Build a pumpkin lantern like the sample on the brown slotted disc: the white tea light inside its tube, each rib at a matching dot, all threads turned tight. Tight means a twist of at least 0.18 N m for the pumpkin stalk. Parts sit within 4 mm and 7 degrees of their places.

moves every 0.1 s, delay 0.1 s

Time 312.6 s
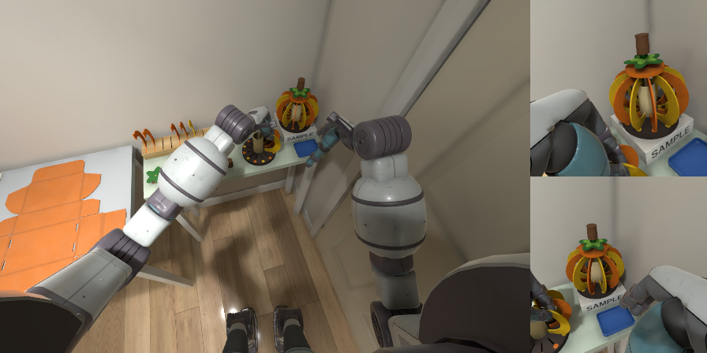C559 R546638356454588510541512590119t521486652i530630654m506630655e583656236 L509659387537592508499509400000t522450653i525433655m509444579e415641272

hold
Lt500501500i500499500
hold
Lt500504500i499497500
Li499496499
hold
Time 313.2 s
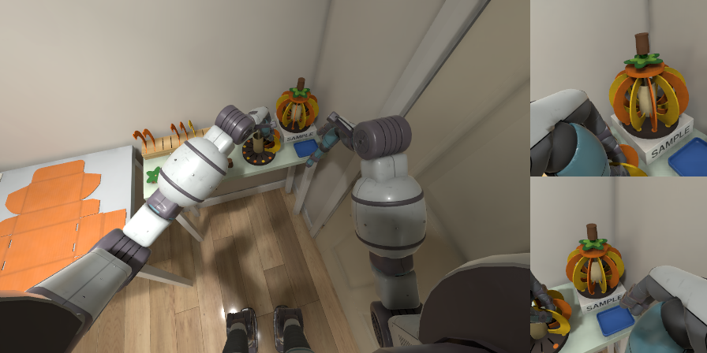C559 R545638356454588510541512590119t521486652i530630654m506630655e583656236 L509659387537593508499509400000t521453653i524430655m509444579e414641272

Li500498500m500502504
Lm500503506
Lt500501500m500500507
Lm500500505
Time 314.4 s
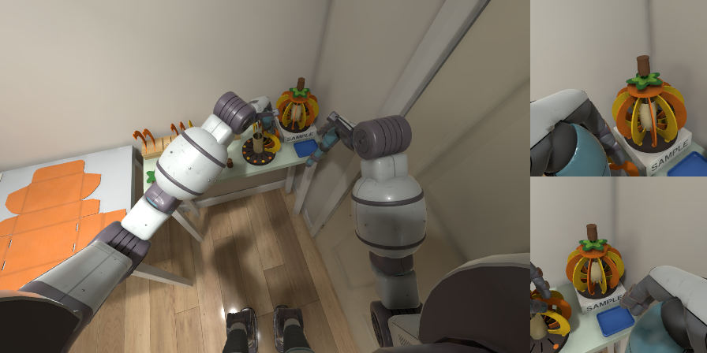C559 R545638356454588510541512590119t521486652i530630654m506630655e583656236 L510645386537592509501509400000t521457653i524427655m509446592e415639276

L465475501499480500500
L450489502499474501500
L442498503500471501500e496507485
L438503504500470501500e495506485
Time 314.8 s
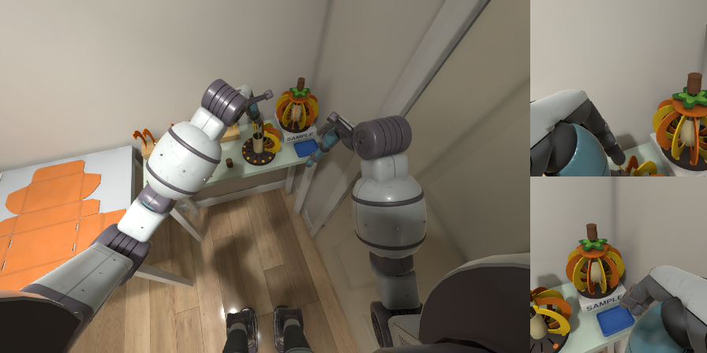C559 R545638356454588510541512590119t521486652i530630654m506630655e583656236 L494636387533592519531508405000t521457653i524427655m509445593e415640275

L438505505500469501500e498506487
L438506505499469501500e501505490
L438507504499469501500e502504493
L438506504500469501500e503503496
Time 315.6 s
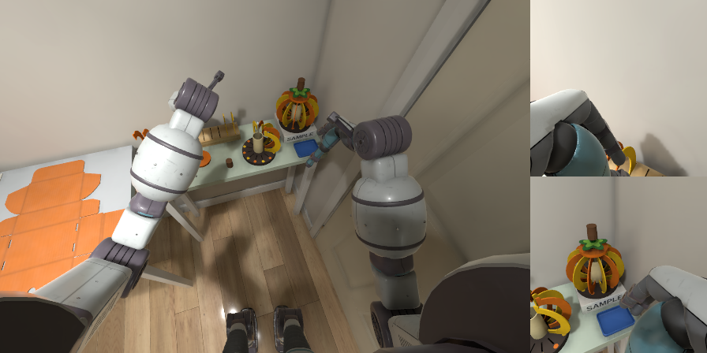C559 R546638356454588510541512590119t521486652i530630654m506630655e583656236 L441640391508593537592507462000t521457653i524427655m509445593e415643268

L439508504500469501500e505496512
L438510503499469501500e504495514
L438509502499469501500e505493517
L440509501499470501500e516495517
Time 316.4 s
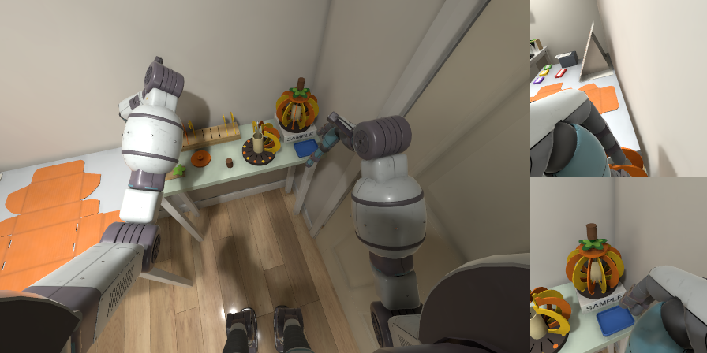C559 R545638355454588510541512590119t521486652i530630654m506630655e583656235 L394648392480593531591506541000t521457653i524427655m509445593e422639279

L489514499500493501500
L497509499
hold
hold
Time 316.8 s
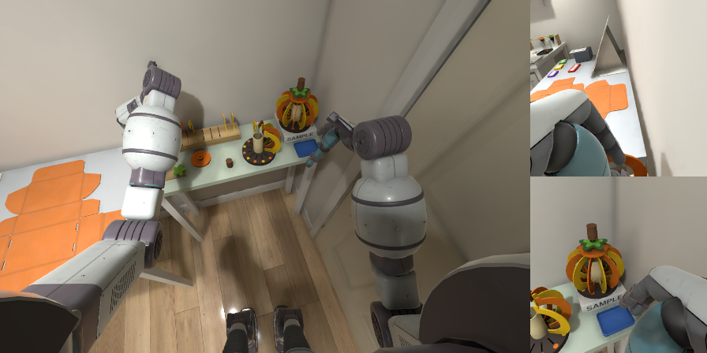C559 R545638355454588510541512590119t521486652i530630654m506630655e583656235 L389652392477593529587507549000t521457653i524427655m509445593e423639280

hold
L500507499500499500500
L499512499
L500516499
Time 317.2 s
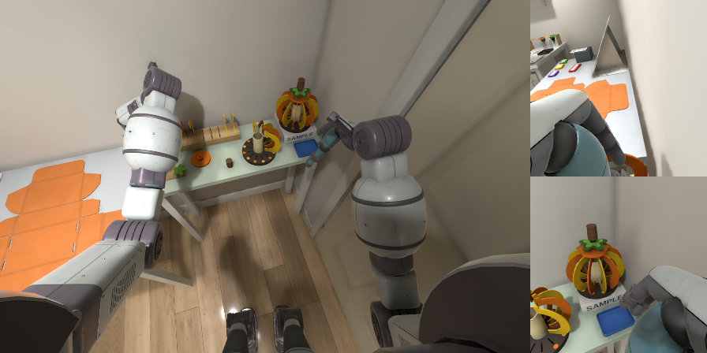C559 R546638356454588510541512590119t521486652i530630654m506630655e583656236 L389653392477593529587507549000t521457653i524427655m509445593e423639280

L500514499
L500510500
L499506500
hold
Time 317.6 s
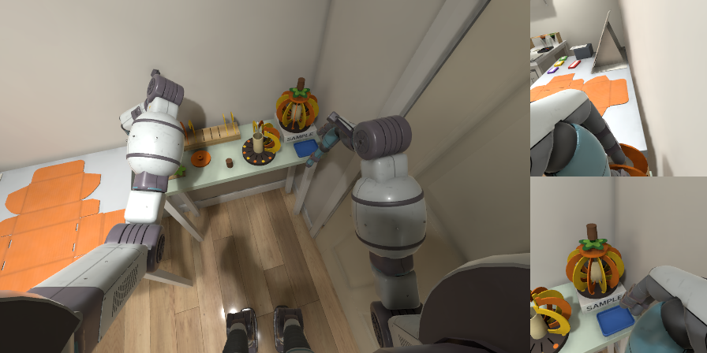C559 R545638356454588510541512590119t521486652i530630654m506630655e583656236 L389658391476593529587507549000t521457653i524427655m509445593e425640278

hold
Lt500499500i500502500
Lt500496500i500505500
hold
Lt500496500i501505500
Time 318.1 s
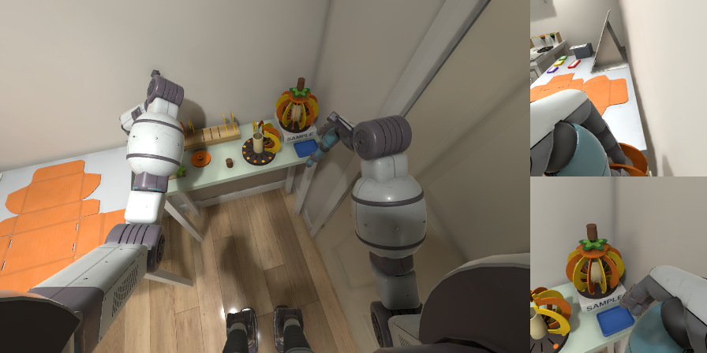C559 R545638356454588510541512590119t521486652i530630654m506630655e583656236 L389659391476593529587507549000t521456653i524429655m509445593e425640278

Lt500496500i501505500
Lt500501500i500503500
Lt501495498i501507497m500500499
Lt501488496i502513495m500501496
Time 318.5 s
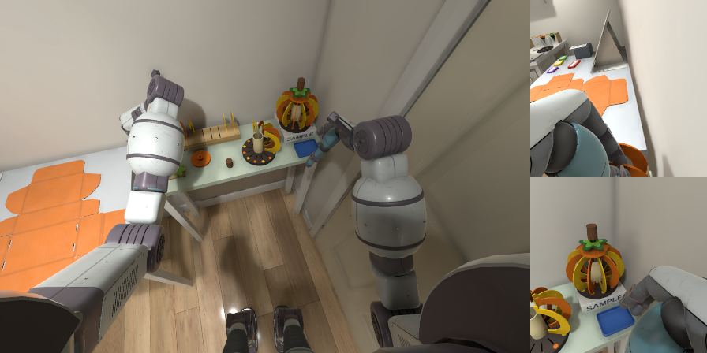C559 R545638356454588510541512590119t521486652i530630654m506630655e583656236 L389659391476593529587507549000t521453653i525432656m509445593e425640278

L500500500t502481493i503515493
L500495500i502512494m500500496
L500488500m500500496
L500481500t503484495m500500496
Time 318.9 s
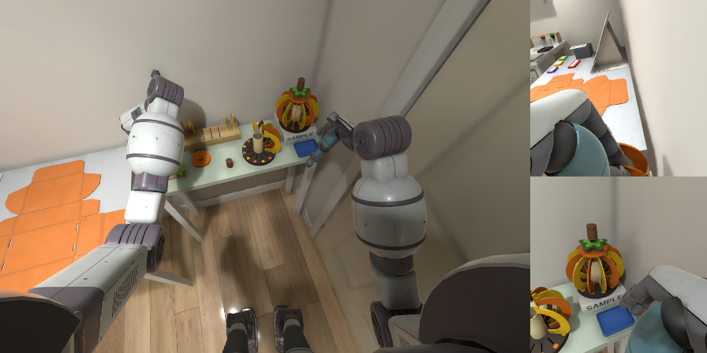C559 R546638355454588510541512590119t521486652i530630654m506630655e583656235 L389658391477593529587507549000t521452652i525435655m509446589e425640278

L500479500t503486495i503516494m500500496e494495506
L500483500
L500489500m500500496
L501495500
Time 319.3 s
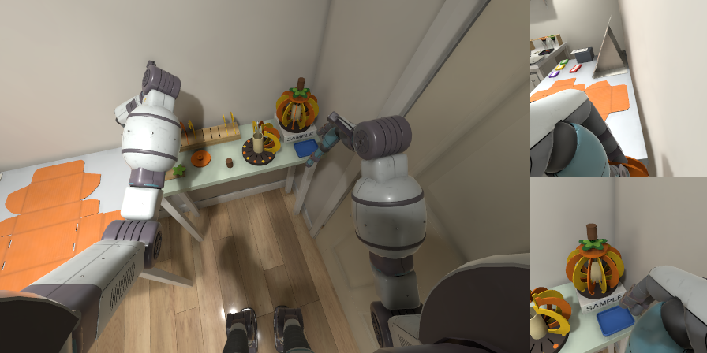C559 R545638356454588510541512590119t521486652i530630654m506630655e583656236 L389650391476593529587507549000t521451652i525434655m509446584e423639280

Lm500500496
hold
hold
L509500494499506500500m500498499
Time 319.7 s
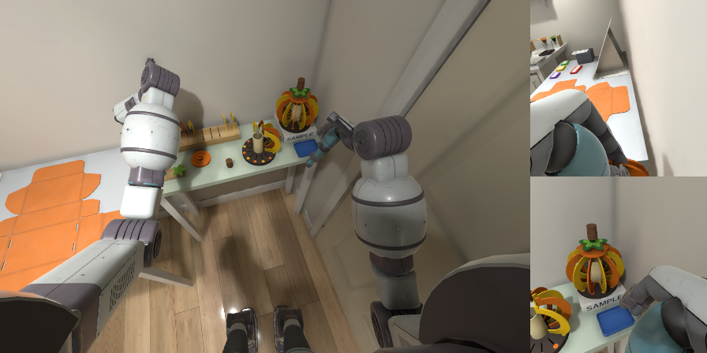C559 R545638355454588510541512590119t521486652i530630654m506630655e583656235 L389649391476593529587507549000t521451652i525434655m509446580e423638281

L519500486499514500500
L531499478500521500500e506522461
L538497474500526500500e507524455
L543496474499529500500e498520454
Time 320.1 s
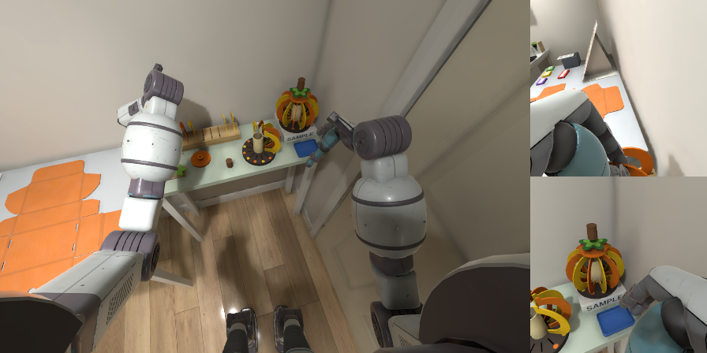C559 R546638355454588510541512590119t521486652i530630654m506630655e583656235 L396649386482593531594507533000t521451652i525434655m509444579e423643272

L545497475499530500500e488514456
L546495478499530500500e485509461
L546494480499530499500e484506466
L548494483499531499500e484503472
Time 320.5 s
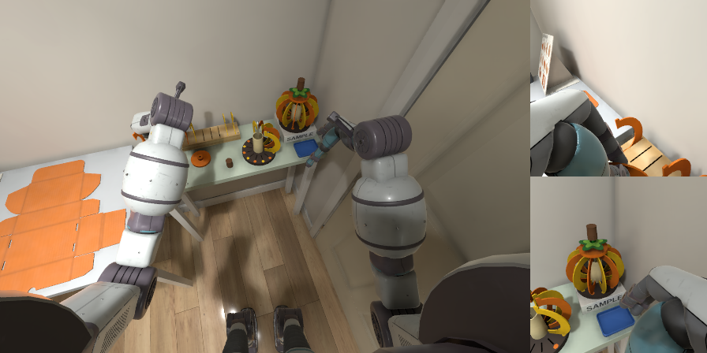C559 R545638356454588510541512590119t521486652i530630654m506630655e583656236 L415647376495593535599508492000t521451652i525434655m509444579e420650254

L549493485499531499500e483501477
L550493488499531500500e483499483
L550494491499530500500e484497489
L550495494499530499500e484496495
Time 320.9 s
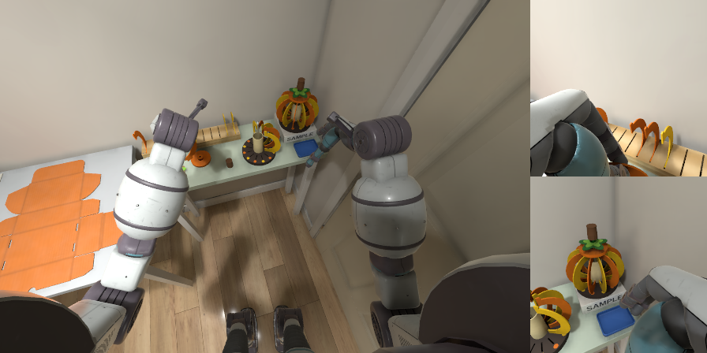C559 R545638356454588510541512590119t521486652i530630654m506630655e583656236 L436644370509594533586509450000t521451652i525434655m509444579e413650245

L550496496499531499500e485495500
L552499498499531499500e486494504
L552499500500531499500e487492510
L552501503500531499500e489492514
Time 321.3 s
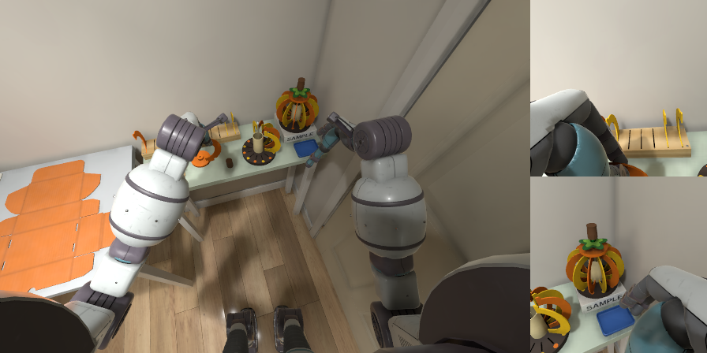C559 R545638355454588510541512590119t521486652i530630654m506630655e583656236 L458643367521595525557508418000t521451652i525434655m509444579e408648244

L552504505500530499500e491491519
L552505507500530499500
L552506508500531499500
L551509509500531499500t504486495
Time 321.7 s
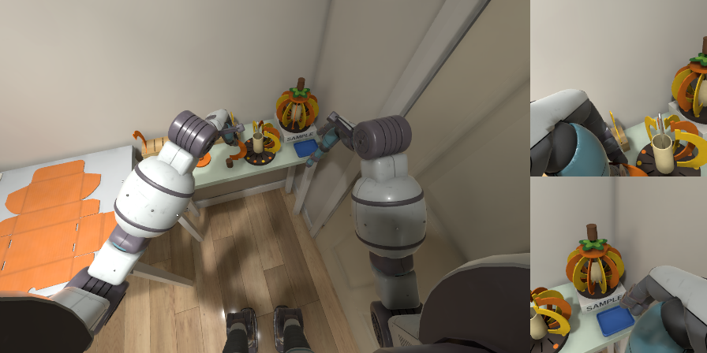C559 R545638356454588510541511590119t521486652i530630654m506630655e583656236 L480644368528595514518509402000t521451652i525434655m509444579e404645252

L550510512500530500500
L547511514500529500500
L542511517500527499500
L529512519500522499500
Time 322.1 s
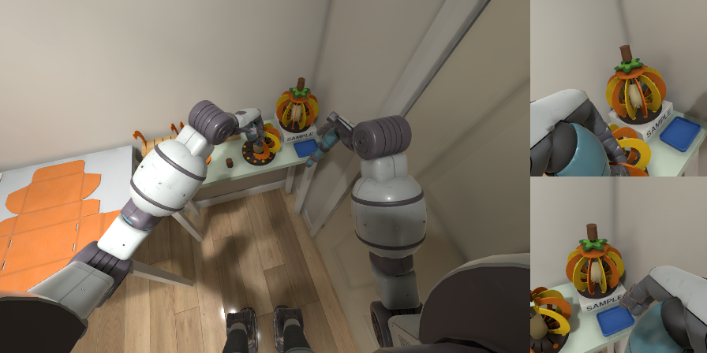C559 R545638356454588510541511590119t521486652i530630654m506630655e583656236 L502648371530595500474508404000t522451652i526434655m509444579e406640266

L515511521500517499500
L500508519500510499500
L491505515
L490504509
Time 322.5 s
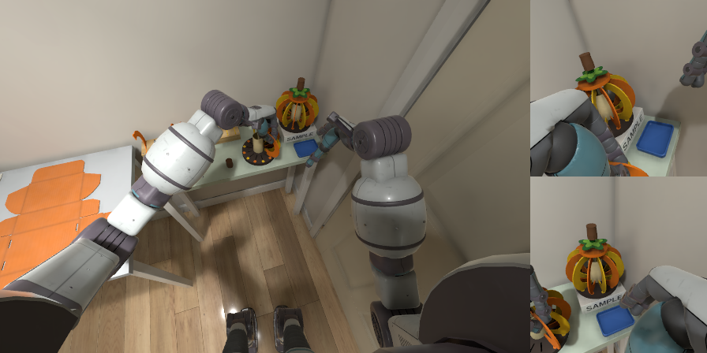C559 R545638356454588510541512590119t521486652i530630654m506630655e583656235 L510652378529595493451508413000t522451652i526434655m509444579e407635277

L495504504
L499504502
L500504502
L499503501
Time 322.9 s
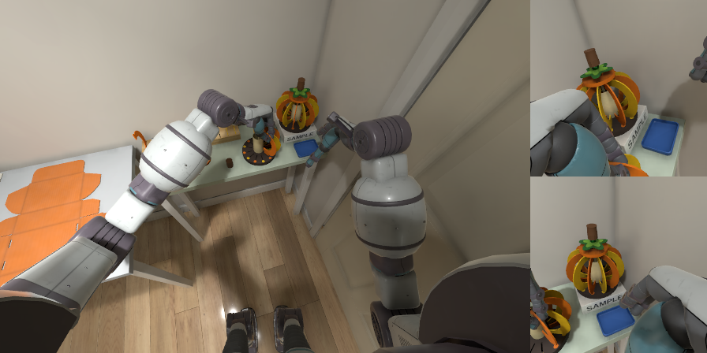C559 R546638356454588510541512590119t521486652i530630654m506630655e583656236 L507654380530595493450509414000t522451652i526434655m509444579e407634277

L499502500
L499501500
L500501500
hold
